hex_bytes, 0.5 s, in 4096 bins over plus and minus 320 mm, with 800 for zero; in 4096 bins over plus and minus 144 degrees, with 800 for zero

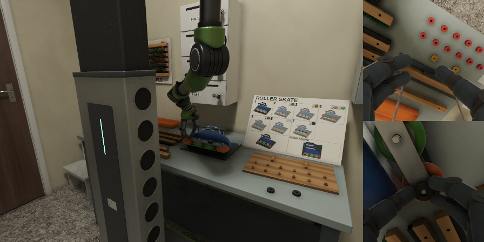R 30 342 984, -2 100 -1, -82 -2 -57, 16, tips 0 -18 145, 12 14 146, -12 15 146. L -422 148 1177, 0 100 0, -98 0 20, 28, tips 0 23 146, 12 -22 146, -12 -22 146. Base. Camera 426, -1 26 97, 100 3 0

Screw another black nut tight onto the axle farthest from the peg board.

804803802800800B93FF28008008008008008008008008007FE801801800800800C6A800800800800800800800800800800800800
